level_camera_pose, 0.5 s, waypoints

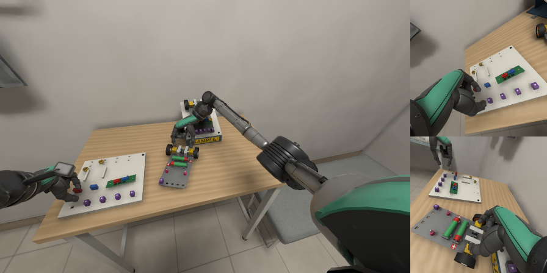R -81 427 469, -5 94 -34, -99 -1 12, 37, tips 15 11 124, 15 83 126, 6 43 75, -10 40 66, -21 39 59. L -362 405 228, 6 100 6, 41 3 -91, 13, tips 15 -27 124, 15 -67 126, 6 -43 74, -10 -40 66, -21 -40 59. Base. Head -24 34. Camera 1346, 2 63 78, 100 -4 0
R480607367495594466401499512037t500500500i500500500m500500500r500500500l500500500 L410601307506600506541503409013t500500500i500500500m500500500r500500500l500500500 B500500500 E500500

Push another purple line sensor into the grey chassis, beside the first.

Rr500501500 L410607307500600500525500403013i500500499 E501500
